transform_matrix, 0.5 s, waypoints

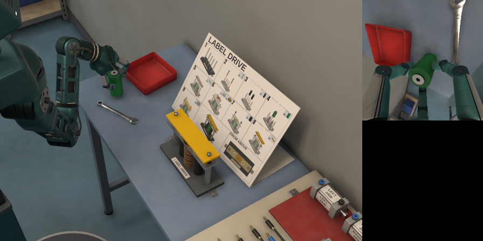R 471 214 84, 33 5 -94, -87 40 -29, 43, tips 0 -29 152, 26 15 152, -26 15 152. Base. Camera -194 -910 1263, 44 51 -74, 76 -65 1
matrix: -0.359 -0.872 0.334 0.471 -0.917 0.395 0.046 0.214 -0.173 -0.290 -0.941 0.084; gripper: 0.043; thumb: 0.000 -0.029 0.152; index: 0.026 0.015 0.152; middle: -0.026 0.015 0.152
base: 0.000 0.000 0.000

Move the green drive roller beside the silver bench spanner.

matrix: -0.358 -0.872 0.334 0.470 -0.917 0.395 0.046 0.214 -0.173 -0.290 -0.941 0.074; gripper: 0.028; thumb: 0.000 -0.016 0.146; index: 0.005 0.004 0.142; middle: -0.006 0.005 0.144
